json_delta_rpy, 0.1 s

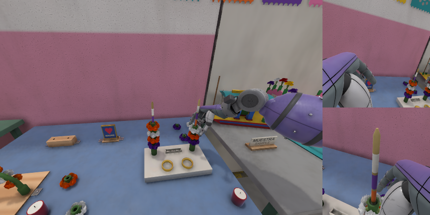R 603 -201 157, -5 50 -86, 99 15 2, 42, tips 15 8 125, 15 85 125, 7 44 72, -10 41 63. L 313 367 360, 17 -76 -62, -98 -4 -21, 42, tips 15 -8 124, 15 -86 125, 7 -44 74, -10 -41 66. Base. Head -6 26. Camera 211 -10 449, 90 -9 -43, -10 -99 0

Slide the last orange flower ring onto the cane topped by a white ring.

{"right": {"position": {"x": 1.3, "y": -11.7, "z": 2.4}, "grip": 0.44}}
